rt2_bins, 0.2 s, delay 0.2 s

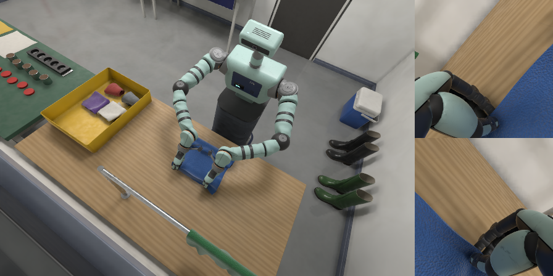R 709 -73 829, 9 -1 -100, 100 -1 9, 1, tips 14 36 102, 17 50 105, 3 50 105. L 700 108 829, 9 0 -100, -100 1 -9, 2, tips 14 -34 103, 18 -48 105, 4 -49 104. Base. Camera 1029 200 1832, -49 -20 -85, -53 84 10

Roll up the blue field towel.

0 141 128 133 128 119 128 254 128 128 128 128 127 128 128 128 128 141 128 133 128 119 128 255 128 128 128 128 128 128 128 128 128 128 128 128
